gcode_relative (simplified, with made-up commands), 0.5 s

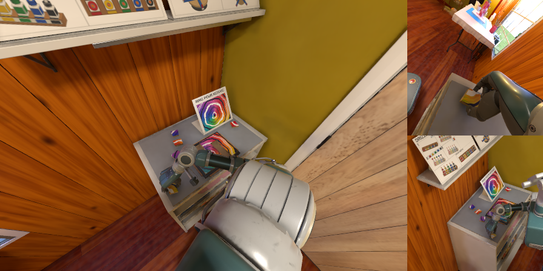R 362 -163 899, 1 2 -100, 44 90 2, 22, tips 15 21 124, 15 72 125, 6 44 70, -10 40 62, -21 40 56. Base. Head -53 49. Camera 99 -67 1557, 39 -52 -76, -80 -60 0

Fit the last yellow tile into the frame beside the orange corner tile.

G91 G1 X-23.9 Y-67.8 Z28.1 A-0.6 B-0.8 C-19.4 S7.2
M100 (middle) 0.0 0.1 -3.2
M100 (ring) 0.1 0.4 -3.8
M100 (little) -0.3 1.4 -3.4
